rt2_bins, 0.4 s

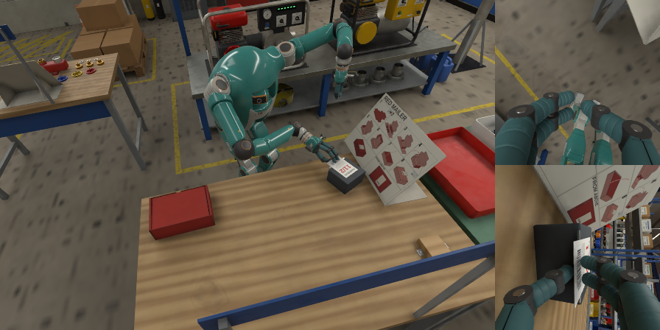R 627 -28 877, 97 3 -26, 26 1 97, 8, tips 0 -13 146, 12 12 147, -12 12 147. L 397 297 964, 1 0 -100, 41 -91 0, 8, tips 0 13 145, 12 -11 147, -12 -12 147. Base. Camera 1055 -844 1812, -54 41 -73, 67 74 -8

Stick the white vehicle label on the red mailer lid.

0 129 128 128 128 128 128 255 128 134 128 128 125 128 128 122 128 128 128 128 128 128 128 239 128 128 128 128 128 128 128 128 128 128 128 128
